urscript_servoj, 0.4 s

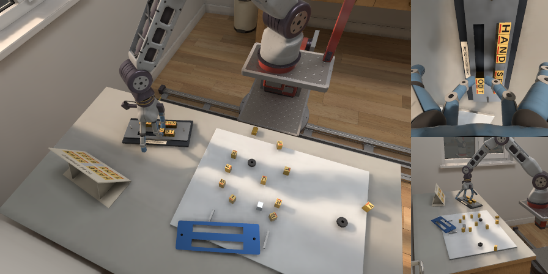R joints 34 41 98 1 40 129, 779 -325 51, 2 0 -100, -96 -28 -2, 126, tips 18 -98 131, 18 104 128, -18 15 149, -18 -14 149. Torso joints 386. Camera 1184 109 758, -50 -29 -82, -39 92 -8
servoj([0.5931, 0.7110, 1.7191, 0.0172, 0.6978, 2.2544])
rq_move(0)
set_thumb([0.018, -0.098, 0.131])
set_index([0.018, 0.104, 0.128])
set_middle([-0.018, 0.015, 0.149])
set_ring([-0.018, -0.014, 0.149])
set_torso([0.386])

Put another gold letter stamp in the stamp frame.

servoj([0.5899, 0.7201, 1.7281, 0.0174, 0.6793, 2.2572])
set_index([0.018, 0.104, 0.129])
set_middle([-0.018, 0.004, 0.146])
set_ring([-0.018, -0.003, 0.145])
